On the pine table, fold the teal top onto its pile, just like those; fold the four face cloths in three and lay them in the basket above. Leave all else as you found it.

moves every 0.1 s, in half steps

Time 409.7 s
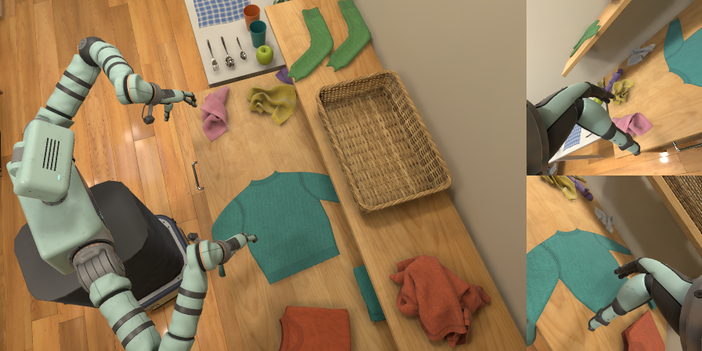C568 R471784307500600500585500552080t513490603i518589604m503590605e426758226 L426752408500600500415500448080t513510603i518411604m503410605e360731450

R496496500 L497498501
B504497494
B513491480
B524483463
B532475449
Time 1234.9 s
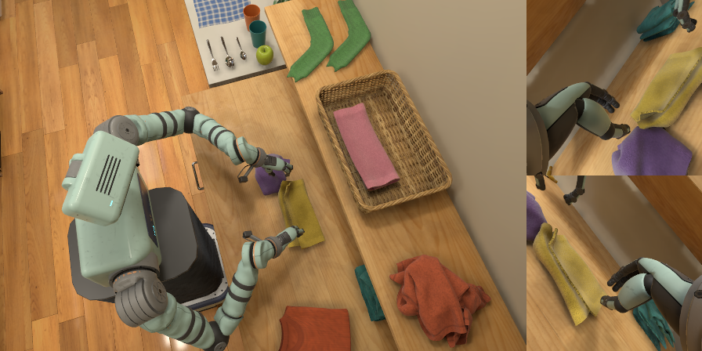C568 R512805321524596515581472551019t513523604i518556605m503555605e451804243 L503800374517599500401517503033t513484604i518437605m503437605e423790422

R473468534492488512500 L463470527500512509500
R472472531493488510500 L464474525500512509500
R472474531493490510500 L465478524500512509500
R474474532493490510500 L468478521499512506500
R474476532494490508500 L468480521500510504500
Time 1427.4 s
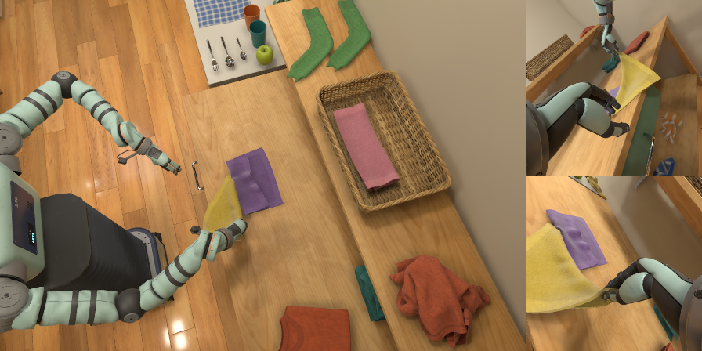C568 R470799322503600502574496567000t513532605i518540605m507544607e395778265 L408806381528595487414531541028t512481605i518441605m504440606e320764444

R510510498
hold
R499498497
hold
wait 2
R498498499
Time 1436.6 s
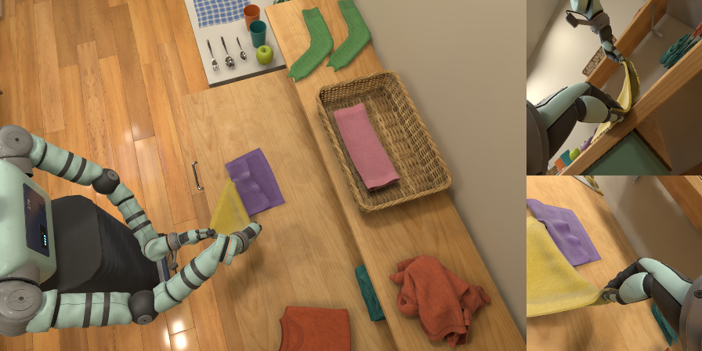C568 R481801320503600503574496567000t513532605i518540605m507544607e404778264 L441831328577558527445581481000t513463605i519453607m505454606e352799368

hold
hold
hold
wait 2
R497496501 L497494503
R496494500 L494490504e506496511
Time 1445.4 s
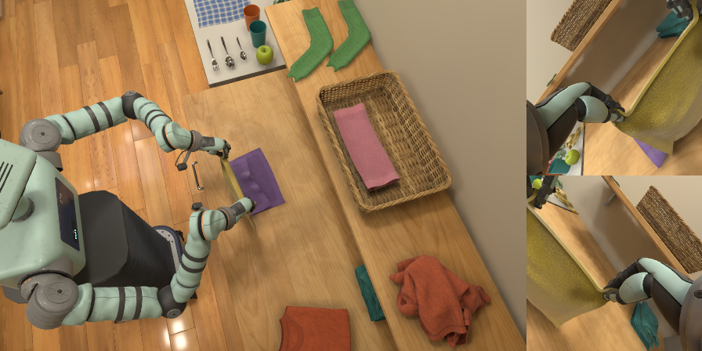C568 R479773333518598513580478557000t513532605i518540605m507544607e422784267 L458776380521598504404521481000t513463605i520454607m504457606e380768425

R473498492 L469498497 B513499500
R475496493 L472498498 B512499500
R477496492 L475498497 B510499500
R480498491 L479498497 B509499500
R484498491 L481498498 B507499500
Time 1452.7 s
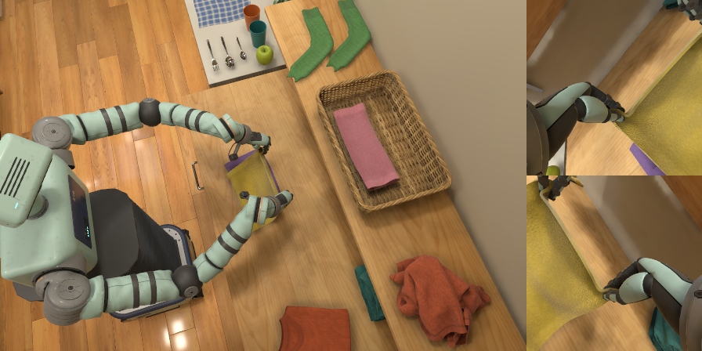C568 R506798344503600503582496558000t513532605i518540605m507544607e434775281 L489796393503600500402503481000t513463605i520454607m504457606e396767416

R503514497 L493520501
R500510496 L492516498
R498508495 L490510498
R494506493 L485506495
R491504491 L477504494503500499500
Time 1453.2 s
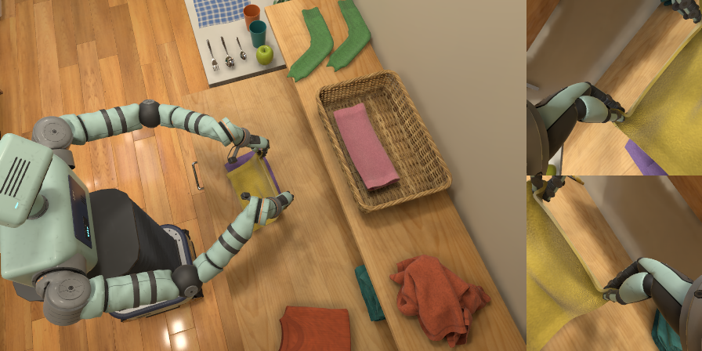C568 R506801345503600502582496558000t513532605i518540605m507544607e434776281 L487800393503600500402503481000t513463605i520454607m504457606e394769417

R485502489501500498500 L473502492502500496500
R482500487502500496500 L471498491
R482496487 L471496491501500498500
R482492487501500498500 L472492489503500499500
R481488485501500498500 L474486490503500499500
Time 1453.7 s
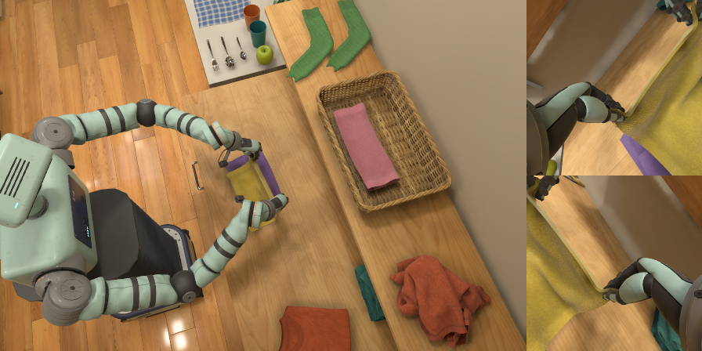C568 R502801343505600504581494558000t513532605i518540605m507544607e432781277 L481800390506600500402506481000t513463605i520454607m504457606e390773420

R479484484501500498500 L474484490502500496500
R478486486501500498500 L474484490
R478486486502500496500 L474484490501498498500
R476488485 L471488491501498498500
R476492485501500498500 L471492491503500497500
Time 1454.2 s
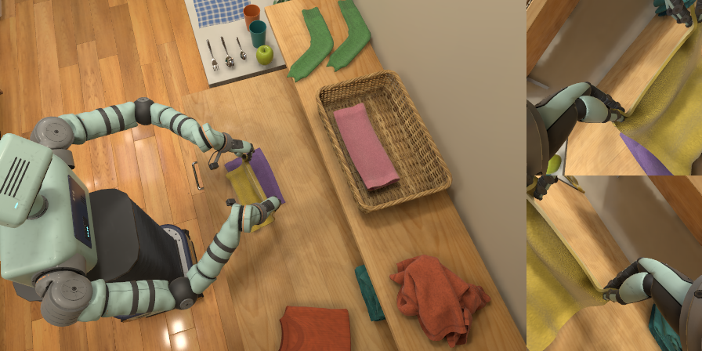C568 R496797340507600506581490558000t513532605i518540605m507544607e429785273 L474797387509600501402509480000t513463605i520454607m504457606e387774423

R476494485 L472492489e491500511
R476494485499502497500 L472492489501500498500
R476496485499502497500 L472494489501500498500
R476496485501500498500 L473496492
R478498486501500498500 L473498492502498496500
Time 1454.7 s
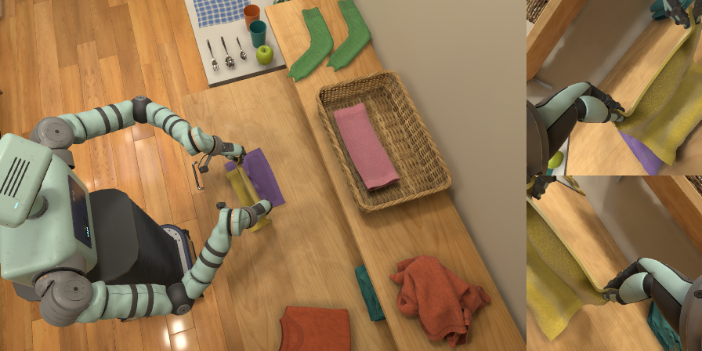C568 R490797338509599507581489557000t513532605i518540605m507544607e426789269 L468795384511599502402511481000t513463605i520454607m504457606e384776425

R478498486501500498500 L476498491
R480500486501500498500 L477502492501500498500
R482502487501500498500 L477502492
R482506487501500498500 L477504492503500499500
R482506487501500498500 L479504493502500496500
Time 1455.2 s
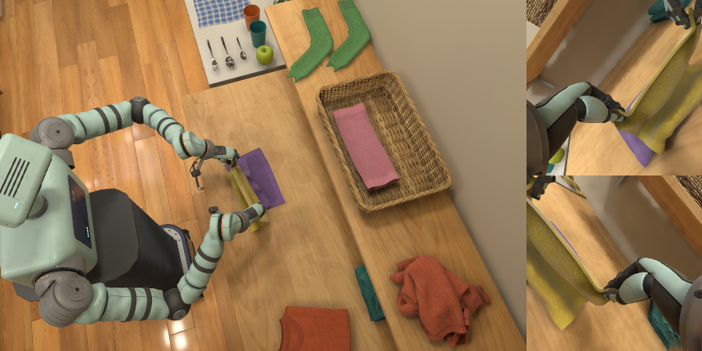C568 R484797335511599509581486557000t513532605i518540605m507544607e422793266 L462796382514599502403514481000t513463605i520454607m504457606e382778426

R482506487501500498500 L481504493
R485506489 L483504494
R491504491 L488504497
L494500499503498499500
hold
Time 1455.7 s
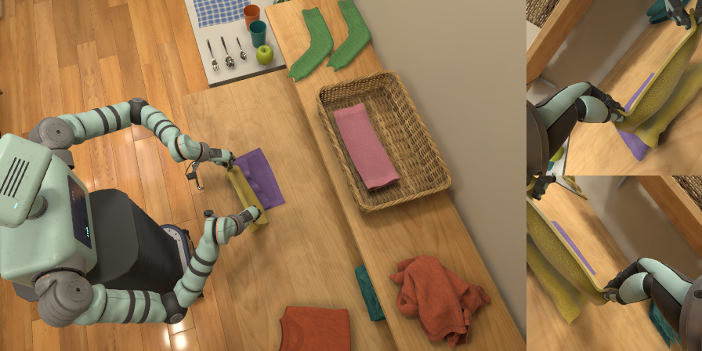C568 R481799334512599510581485557000t513532605i518540605m507544607e420796264 L459797381515599502403515481000t513463605i520454607m504457606e380780426

hold
hold
hold
hold
hold
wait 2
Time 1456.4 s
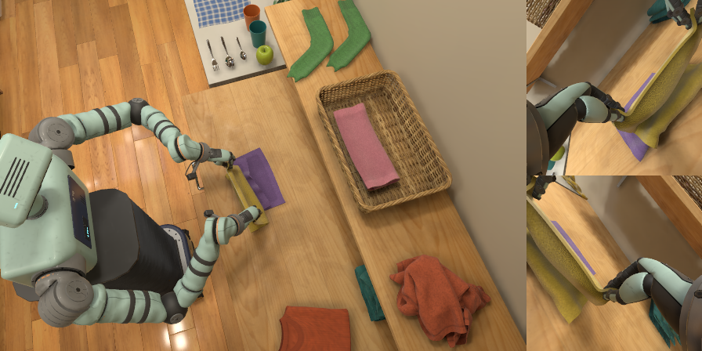C568 R481799334512599509581485557000t513532605i518540605m507544607e420796264 L459797381515599503403516481000t513463605i520454607m504457606e380780426

R496500494499500497500 L492502498
R491504491 L485504495501500498500
R487506490501500498500 L481504493
R487506490 L481506493
R487508490 L481510493501500498500
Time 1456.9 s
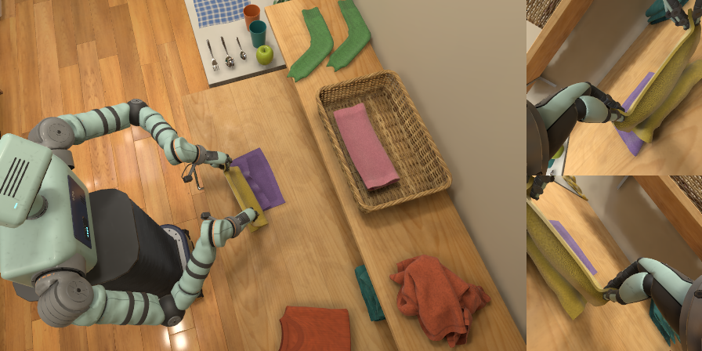C568 R479801333513599510580483557000t513532605i518540605m507544607e418798262 L456799379516599503403517481000t513463605i520454607m504457606e378782426

R487510490 L479510493
R484510491 L479510493
R484510491499500497500 L479512493
R485512489 L479512493
R485512489 L479512493
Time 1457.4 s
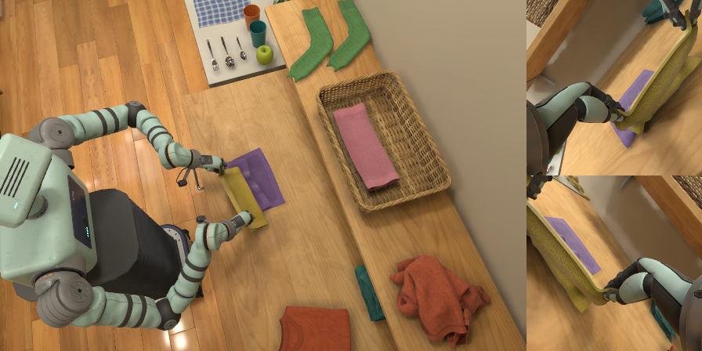C568 R475804331514598510580482557000t513532605i518540605m507544607e414800260 L451803377517599503403517481000t513463605i520454607m504457606e375785426

R485516489 L479516493
R487516490 L480516491
R489516491 L482514492
R491514491499500502500 L485514495
R491514491 L486516496501500503500
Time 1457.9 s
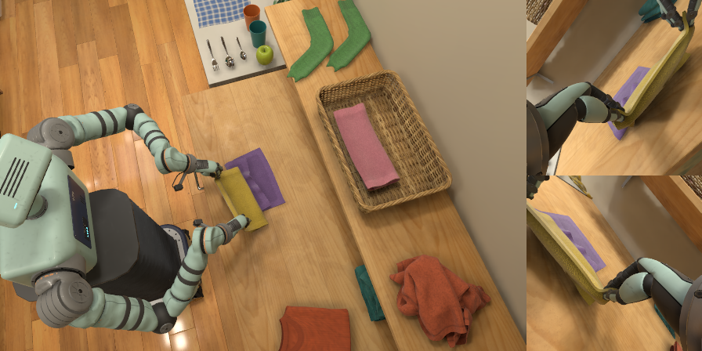C568 R471808329514599510580483557000t513532605i518540605m507544607e411803257 L447808375517599503403517481000t513463605i520454607m504457606e372788426

R493516492497500503500 L486516496
R494516493497500503500 L488514497500500504500
R496512494497502503500 L492512498
R498506495 L494506499
hold
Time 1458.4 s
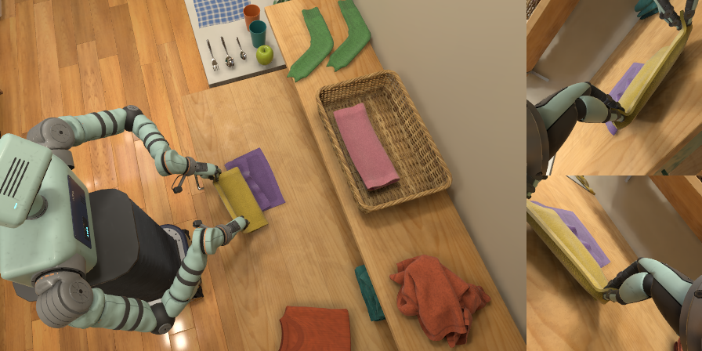C568 R470812329511599509581486557000t513532605i518540605m507544607e409804257 L445811374514599502403514481000t513463605i520454607m504457606e370790425

hold
hold
R502506496497500503500 L497506501500498504500
R502514496496500505500 L499512502499498506500e504496502
R503514497496500505500 L501512503499500506500
R505512498496500505500 L501508503499500506500
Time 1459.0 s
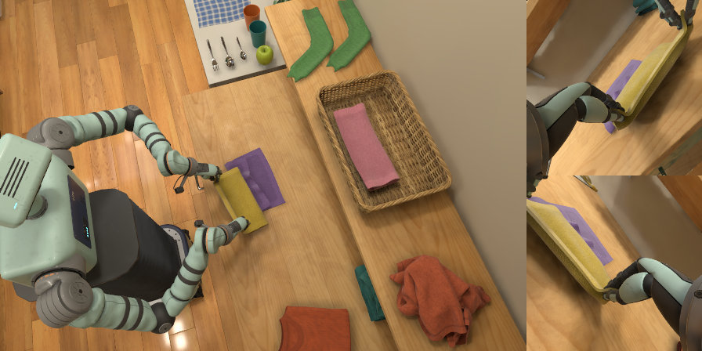C568 R470814329508599507581489557000t513532605i518540605m507544607e409804257 L445813374510599502402511481000t513463605i520454607m504457606e371789425

R509504500495500506500 L503504503499500506500
R513496501494500508500 L506498505500500509500
R518494504492500507500 L512494508499500511500
R522492506492500507500 L514494509499500511500
R523494506492500507500 L516496509499500511500
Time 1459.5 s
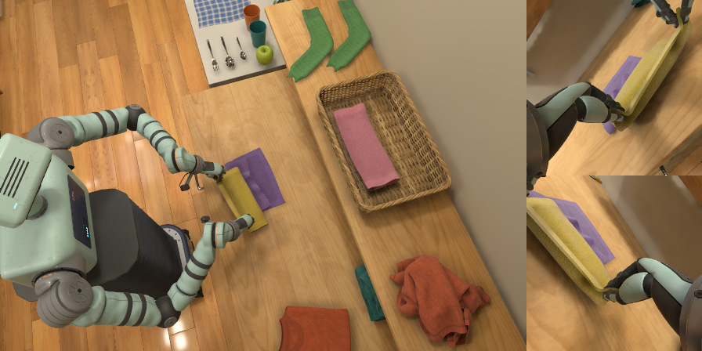C568 R474815331501600502582498558000t513532605i518540605m507544607e415800262 L448814376502600500402502481000t513463605i520454607m504457606e374787424

R522498504491500509500 L516496509499500511500
R522500504491500509500 L514498509499500513500
R523500506493500510500 L514500509499500513500
R523502506493500510500 L516498509499498513500
R522504506491500509500 L516500509499498513500
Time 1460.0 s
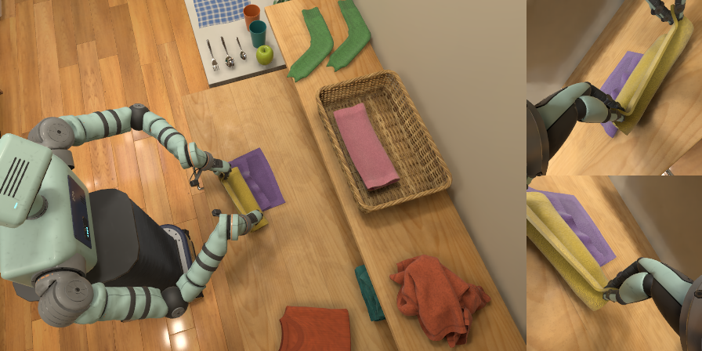C568 R480815333493600496581508558000t513532605i518540605m507544607e421795268 L452814377491600498402491481000t514463605i520454607m504457606e379784423

R521506503491500509500 L514502509499500511500
R519508502491500509500 L514506509499500511500
R518510504491500509500 L514508509499500513500
R518510504491502509500 L512510508499500513500
R517512501491502509500 L509510509499500511500
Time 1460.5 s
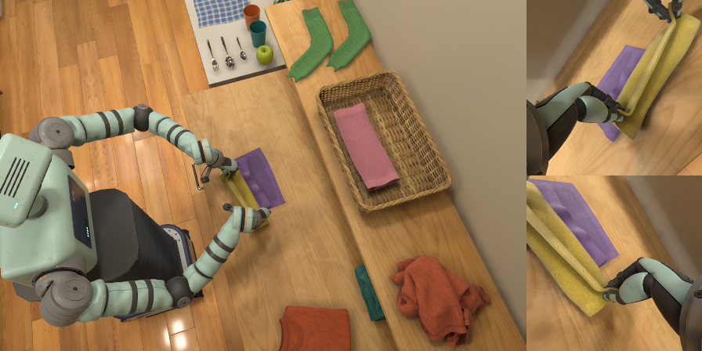C568 R485818336482598488580521556000t513532605i518540605m507544607e426789275 L457816379479598495404478481000t514463605i520454607m504457606e384781420

R513512500491500509500 L509510509499500511500
R512512499492500507500 L510512507499500513500
R512510499492500507500 L508510506499500511500
R511510501492500507500 L506510507499500511500
R507510499494500508500 L504510506500500509500
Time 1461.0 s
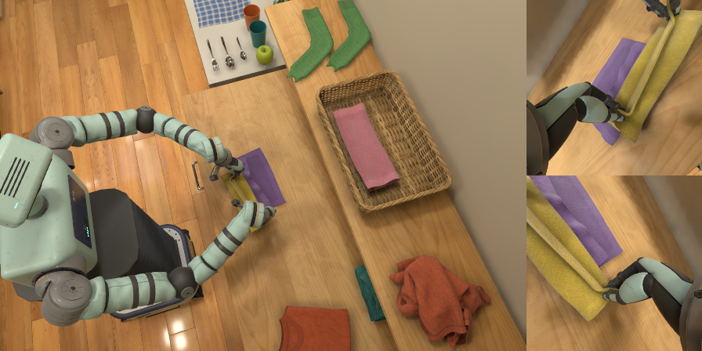C568 R488822337474595482577532555000t513532605i518540605m507544607e429783281 L460819381469595493407468482000t514463605i520454607m504457606e388780417

R504504495 L500506504500500504500
hold
R501498494
L497498503
hold
R503498495497500503500 L501500503502500505500
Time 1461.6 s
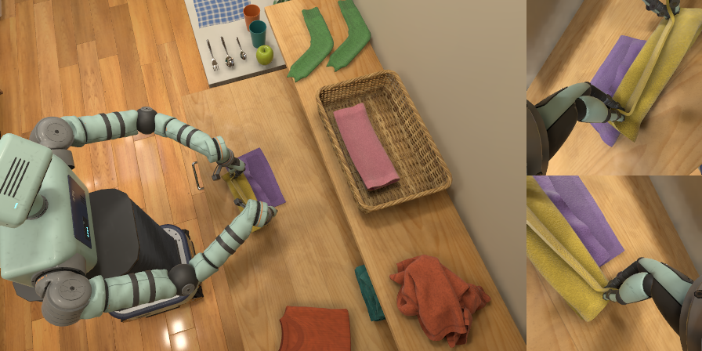C568 R488822337472594481577534554000t513532605i518540605m507544607e430782283 L460820381467594492408466482000t514463605i520454607m504457606e388779416

R502500496494500504500 L501500503501500507500
R502500496493500506500 L501500503501500507500
R503498497495500506500 L501500503501500507500
R503498497495500506500 L503498503500500509500
R502500496495500506500 L503498503500500509500m500510494
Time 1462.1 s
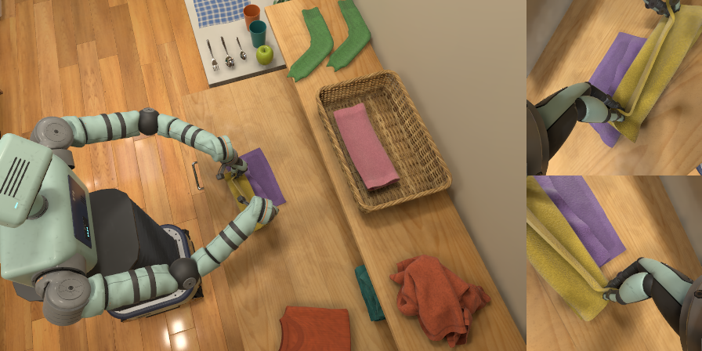C568 R489823338466591477575541553000t513532605i518540605m507544607e431777287 L462820381460591492410459483000t514463605i520454607m504457606e392777414

R501500498496500505500 L501500503499500506500
R503498499494498504500 L501500503499500506500
R503498499493498506500 L502500501501500507500
R501498498495500506500 L502500501501500507500
R501498498495500506500 L502500501500500509500
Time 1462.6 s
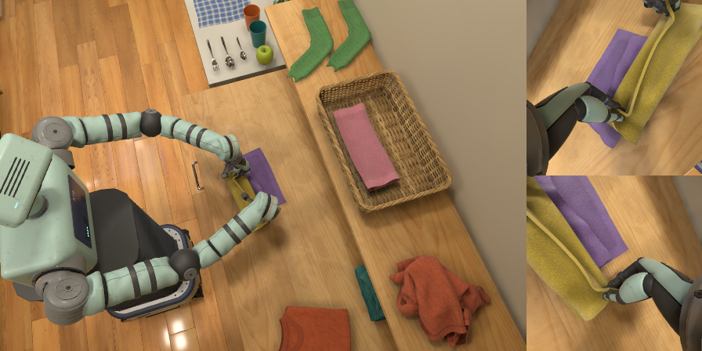C568 R490823339461588473572547551000t513532605i518540605m507544607e433771292 L463821381454588490413453483000t513463605i520454607m501458605e394775411

R501498498496500505500 L502498501498500508500
R500498496497500503500 L499498502500500504500
hold
Li496521491
hold
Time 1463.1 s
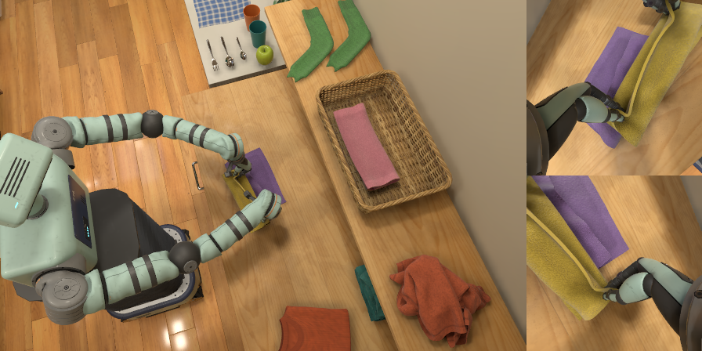C568 R491823339459586471571550550000t513532605i518540605m507544607e434766296 L464820382451586490415450484000t513463605i520454607m501458605e396774410

hold
hold
R498496495501500498500t503524489i498487493m497490494 L497498501501500498500t503477490i498518493m502506497
R498494495502500496500t501508496i499501499m497501497 L499498502502500496500t501494497i499505497m501497499
R498494495502500496500t500492499i500515501m498513499 L499496502504500495500t501513499i500490499m502486500
R501494494502500496500t501486499i500519501m501516499 L499496502504500495500t500518499i500489498m501483500
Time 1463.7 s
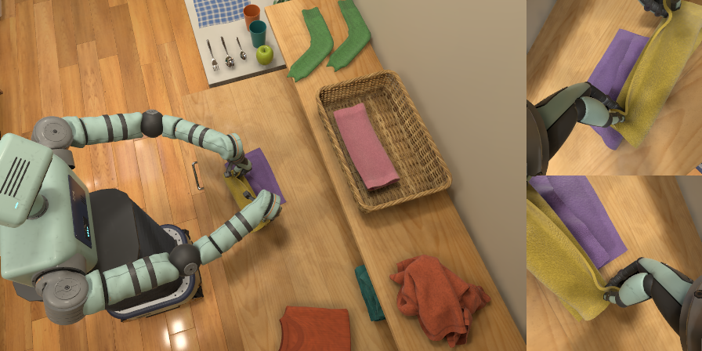C568 R491823339461588472572548551007t512530604i518548605m503551606e433768294 L464820382453588490414452483004t514467605i518449607m502451605e395774410

R501494494504500495500t501485500i500518500m501514500 L499496502503500495500t499520499i500487497m502483500
R499494497t500491500i500509500m500506500 L500496500t499512500
R498494499502500496500t500497500i500502500 L500496500502500496500t500504500i500496500m501497500
R498494499502500496500m500499500 L502494501501500494500i500501500m500501500
R498494499503500497500 Lt500499500i500502501
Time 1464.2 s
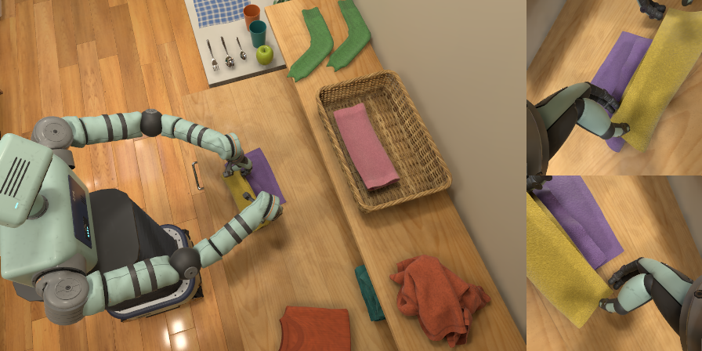C568 R492822339464590474573544552029t513519604i518560605m504560605e433770292 L465820382457590491412456483030t513482604i518440605m504439605e395775411

R500492500504500495500 L500494500502500496500
R501494498503500495500 L500494500503500495500m500501500
R499494497502500496500 L500494500
L500494500501500498500
hold
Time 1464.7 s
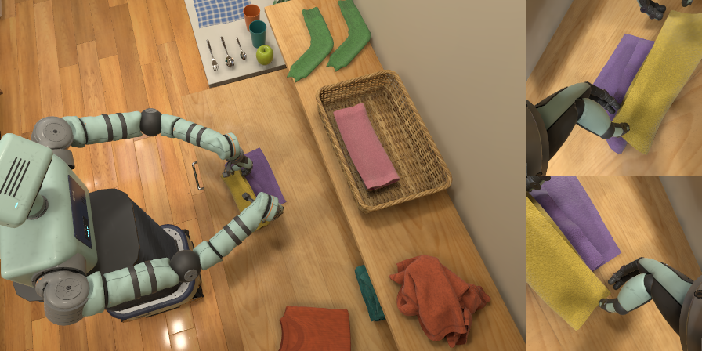C568 R493822339466591476574541553028t513519604i518560605m504559605e433771291 L466819383460591492411459482028t513481604i518440606m504440605e394775412

hold
hold
hold
R496496500
L497496497
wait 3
R502494501503500497500 L504496502500500496500
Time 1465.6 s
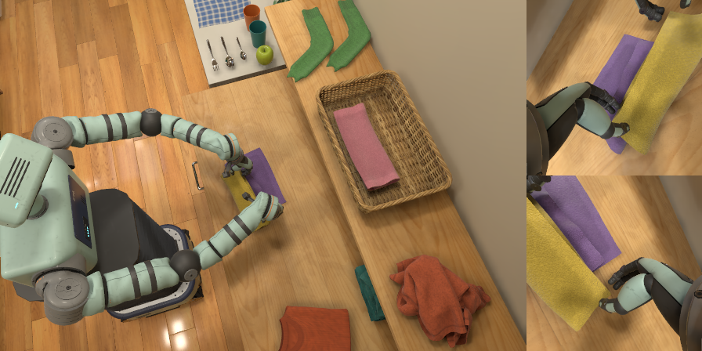C568 R493822340466591476574541553028t513519604i518560605m504559605e433771291 L466819382460591492411459482028t513481604i518440606m504440605e394775412

R509494504506500492500 L509494504502500492500
R512492503507500490500 L512492508503500488500
R512490503508500488500 L512492508502500486500
R511488505510500487500 L513490506503500484500
R511486505511500485500 L513486506504500482500
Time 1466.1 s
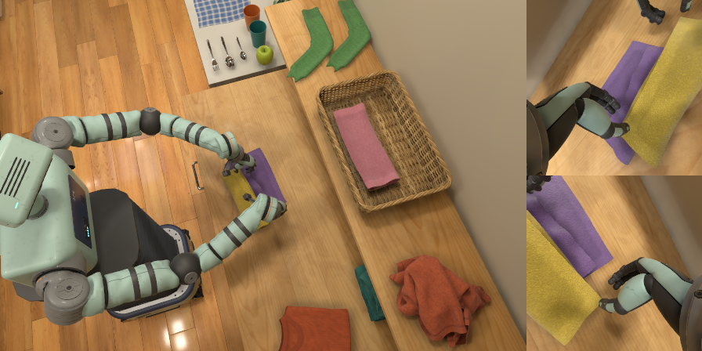C568 R497820341475595483578530555028t513519604i518560605m504559605e433773289 L470818384470595494407470481028t513481604i518440606m504440605e393775413

R510480502512500483500 L513480506505500480500
R508474502513500482500 L513476506504500478500
R504470502513500482500 L505472503504500478500
R496468500513500482500 L498468499504500478500
R489466499512500483500 L495468497505500480500
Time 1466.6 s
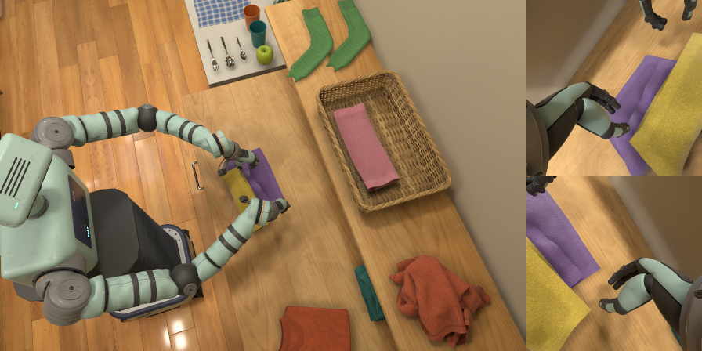C568 R500814343492599494581510558028t513519604i518560605m504559605e432779281 L474812386490599498402490481028t513481604i518440606m504440605e390777418

R487464500511500485500 L491468496504500482500
R485464500510500487500 L488468497503500484500
R485468500509500491500 L486472496503500488500
R489480499505500494500 L491484496502500492500
hold
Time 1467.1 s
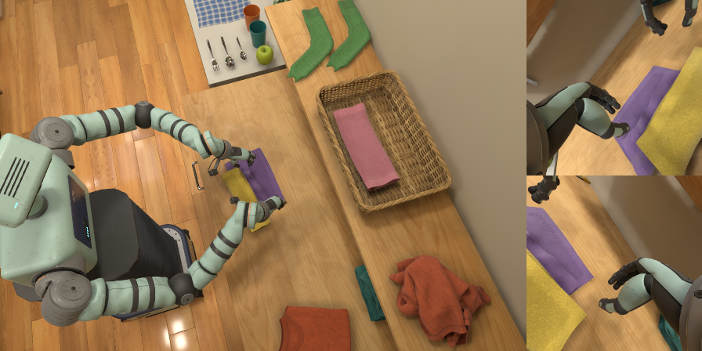C568 R497806343503600502582496558028t513519604i518560605m504559605e429784276 L472805385504600501402504481028t513481604i518440606m504440605e386778421

L498496499500500500500
hold
hold
hold
hold
B496501500
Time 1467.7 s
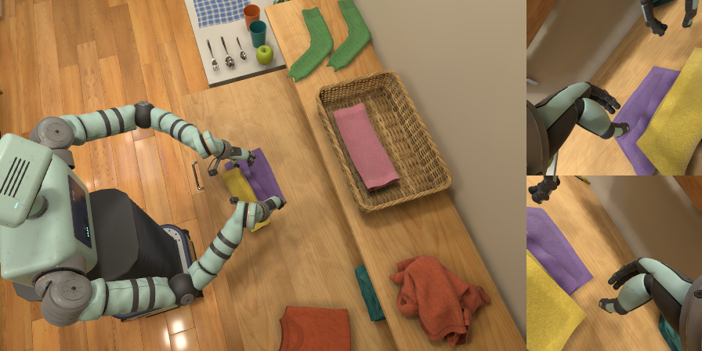C568 R497806343503600502582496558028t513519604i518560605m504559605e429784276 L472805385504600501402504481028t513481604i518440606m504440605e386778421

B484502500
B471504500
B465505500
B471504500
hold
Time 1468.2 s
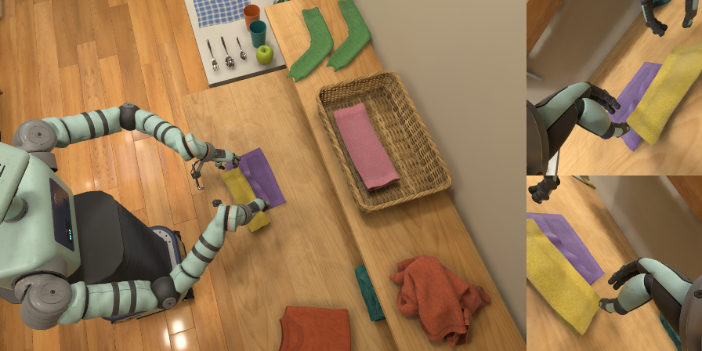C568 R484806341503600503582496558028t513519604i518560605m504559605e416785274 L459805383504600501402504481028t513481604i518440606m504440605e373778419

hold
R523516502498500504500
hold
hold
hold
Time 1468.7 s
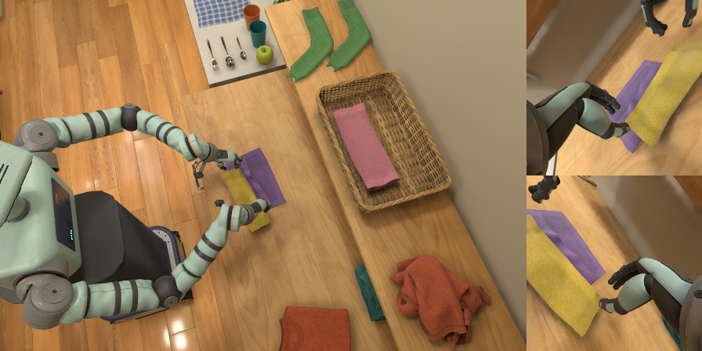C568 R485808341502600502582497558028t513519604i518560605m504559605e416784274 L460806383503600500402503481028t513481604i518440606m504440605e373778419

hold
hold
hold
hold
R489500499501498498500t500497500i500503500m500503500 L495500497501502498500t500503500i500497500m500497500
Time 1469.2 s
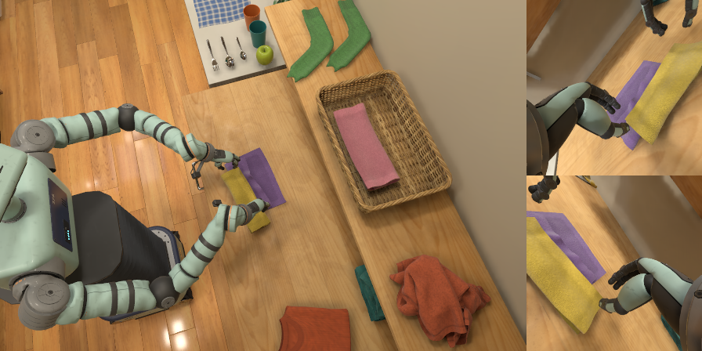C568 R484807341503600502582497558028t513519604i518560605m504559605e416784274 L458806383503600501402503481028t513481604i518440606m504440605e373778419

R478500499502496496500t500492500i500509500m500509500 L487502494500502496500t500509500i500491500m500491500
R475502497504496495500t500487500i500514500m500514500 L486506491501502494500t500514500i500486500m500486500
R475506497504496495500t500483500i500516500m500517500 L490510493503502495500t500517500i500484500m500484500
R478508499504496495500t500486500i500513500m500513500 L492512494503502495500t500513500i500487499m500487500
R478510499503496497500 L490512493500504496500
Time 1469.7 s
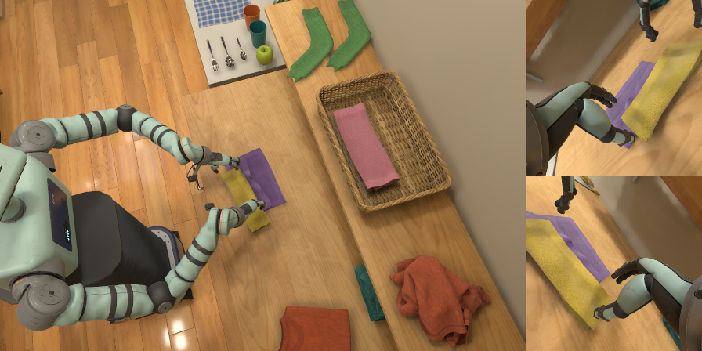C568 R478809341507600505579491561064t513501605i518578606m504578606e412789270 L456808381508600502402508483064t513499605i518422606m504422605e370781420

R478512501502496496500 L490512493500504496500i500497500m500497500
R478512501503496495500 L490512493501502494500
R480512500503496497500 L490514493500502496500
R483512499503496497500 L492514494502502496500
R487514499 L495514496502502496500
